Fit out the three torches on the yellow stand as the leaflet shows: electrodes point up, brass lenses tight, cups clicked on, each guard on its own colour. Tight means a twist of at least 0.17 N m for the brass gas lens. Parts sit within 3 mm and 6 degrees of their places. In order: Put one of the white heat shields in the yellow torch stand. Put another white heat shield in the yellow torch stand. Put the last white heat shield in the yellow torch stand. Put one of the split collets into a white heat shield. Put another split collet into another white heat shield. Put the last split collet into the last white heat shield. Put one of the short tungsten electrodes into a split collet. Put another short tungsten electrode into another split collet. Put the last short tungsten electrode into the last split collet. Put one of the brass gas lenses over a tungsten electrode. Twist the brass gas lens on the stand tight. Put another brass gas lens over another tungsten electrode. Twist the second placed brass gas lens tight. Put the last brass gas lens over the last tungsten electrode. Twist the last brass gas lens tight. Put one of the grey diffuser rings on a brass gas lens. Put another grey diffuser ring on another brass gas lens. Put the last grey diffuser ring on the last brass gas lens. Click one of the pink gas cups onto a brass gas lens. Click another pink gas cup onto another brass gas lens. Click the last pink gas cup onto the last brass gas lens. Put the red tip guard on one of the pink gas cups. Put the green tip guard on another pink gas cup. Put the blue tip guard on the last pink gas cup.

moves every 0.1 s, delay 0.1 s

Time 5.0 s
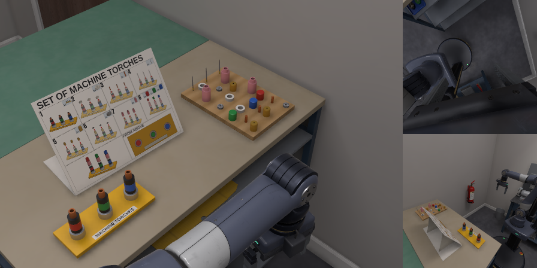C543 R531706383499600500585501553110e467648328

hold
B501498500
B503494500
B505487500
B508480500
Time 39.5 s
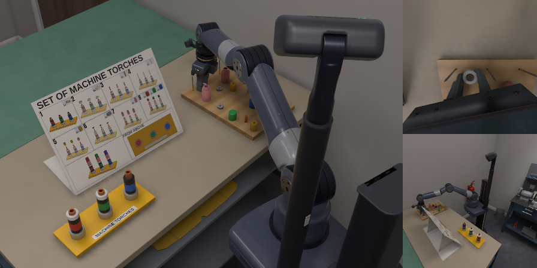C543 R500779621491600504547500588031e534701541

R502462485
R502457473
R500459462
R498465455
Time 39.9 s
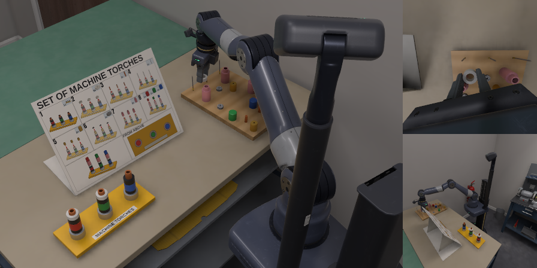C543 R500763611491599505547500588031e536684531

R496472450
R494478449
R490482448
R487485447
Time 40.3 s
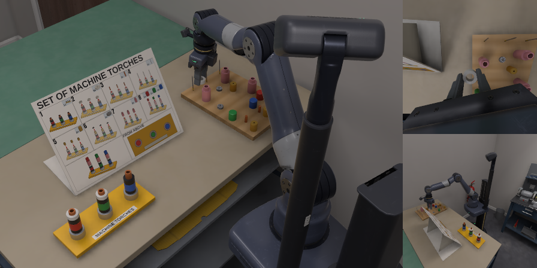C543 R496753589491600505547500588031e538667514

R484488448
R482490449
R479492449
R477494449
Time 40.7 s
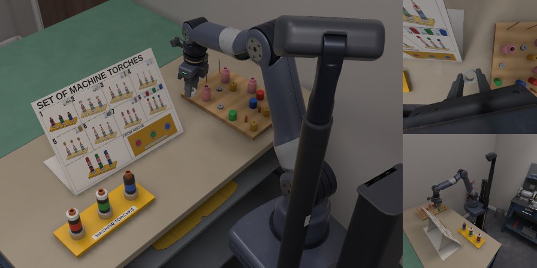C543 R487749567492600505547499588031e538659499

R475495450
R475496451
R473498451
R472499452
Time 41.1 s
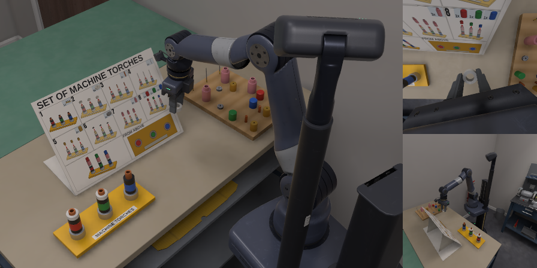C543 R475747545492600505547499588031e537655488

R472500453
R472501453
R472502453499500501500
R473503452
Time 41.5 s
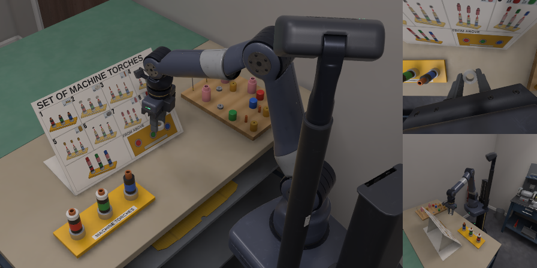C543 R462748524492600505547499588031e534654481

R474504452
R474505452
R476506453
R479508456
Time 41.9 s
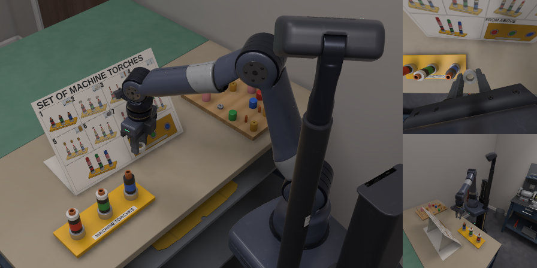C543 R449751501492600505547499588031e528656475

R486508468
R492507480
R497503491
R500501498
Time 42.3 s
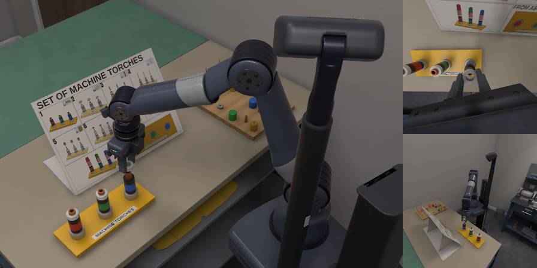C543 R445753493492600505547500588031e525657473

hold
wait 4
R502500501
R502501501
R502502501
